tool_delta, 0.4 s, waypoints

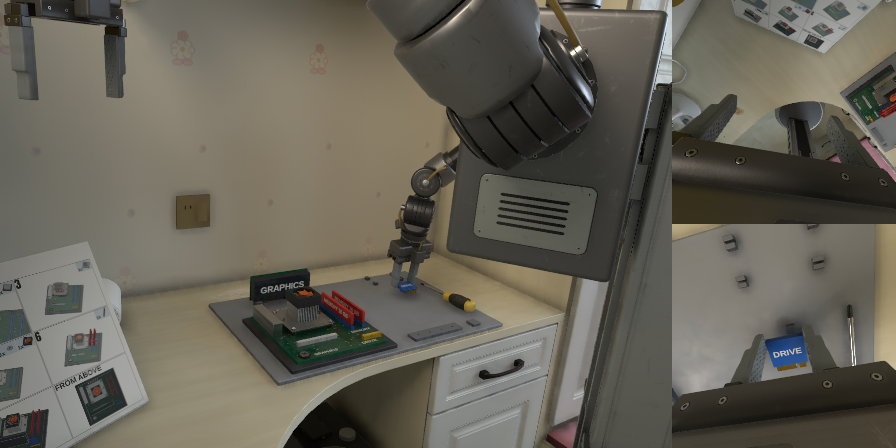R 221 546 1411, -8 99 14, 85 -1 53, 45. L -301 45 662, 0 100 0, 41 0 91, 110. Base. Camera 1351, 2 27 96, 100 -7 0

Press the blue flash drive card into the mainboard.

R541506488500552500497 L499500500 B500500500
